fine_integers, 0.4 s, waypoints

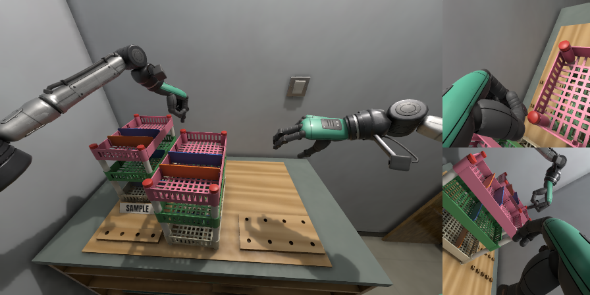R 433 -245 1196, 45 30 -84, 17 90 41, 70, tips 15 4 124, 23 89 125, 6 89 125, -10 41 66, -21 39 59. L 616 86 1225, 0 0 -100, -66 75 0, 0, tips 32 -56 85, 17 -53 126, 6 -45 83, -10 -41 78, -27 -41 78. Base. Camera 101 -9 1441, 83 -9 -56, -10 -99 0
43341,-24467,119629,3646,26470,5189,6989,1501,417,12411,2326,8895,12525,648,8918,12540,-1014,4051,6561,-2130,3891,5909,61606,8617,122540,11048,-29404,-5,0,3170,-5553,8453,1675,-5278,12602,581,-4470,8325,-1024,-4110,7848,-2737,-4117,7818,0,0,0

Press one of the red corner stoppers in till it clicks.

43329,-24458,119636,3645,26469,5188,7009,1506,412,12411,2323,8915,12524,643,8919,12538,-1021,4044,6580,-2095,3897,5916,61653,8586,122358,11082,-29494,303,0,2217,-4486,8134,1728,-4852,12451,589,-4317,7466,-1015,-3999,6679,-2258,-3845,5967,-1,-4,-2
